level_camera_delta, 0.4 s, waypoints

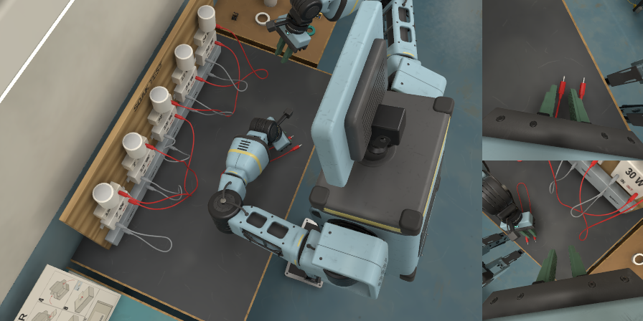R 143 1157 811, -23 96 -15, -54 0 84, 24. L 175 1409 639, 43 86 26, 51 0 -86, 24. Base. Camera 1446, 1 93 36, 100 -1 0

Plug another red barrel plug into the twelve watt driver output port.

R500500500 L505524502501499501500
